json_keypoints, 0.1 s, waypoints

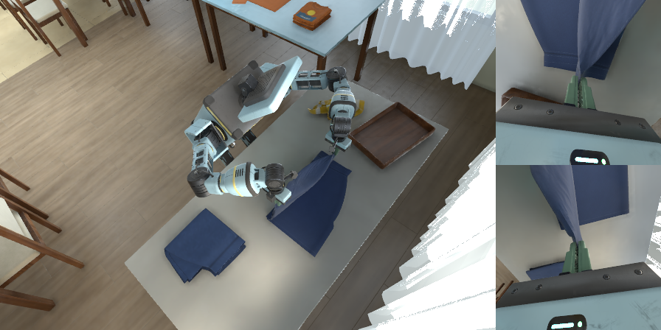R 568 -276 239, 5 0 -100, 100 1 5, 3. L 564 149 126, -1 0 -100, -100 0 1, 4. Base. Camera 944 -662 1404, -43 32 -84, 72 69 -11
{"right": {"points": [561.4, -275.9, 359.0, 556.4, -276.3, 238.5, 579.1, -276.1, 239.7]}, "left": {"points": [565.4, 148.9, 246.3, 552.3, 148.5, 126.4, 576.6, 148.5, 126.2]}, "base": [0.0, 0.0, 0.000]}

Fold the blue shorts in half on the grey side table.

{"right": {"points": [561.2, -276.5, 358.5, 557.4, -276.2, 238.1, 577.4, -276.0, 239.2]}, "left": {"points": [564.9, 148.7, 245.6, 554.3, 148.3, 125.7, 574.3, 148.3, 125.6]}}
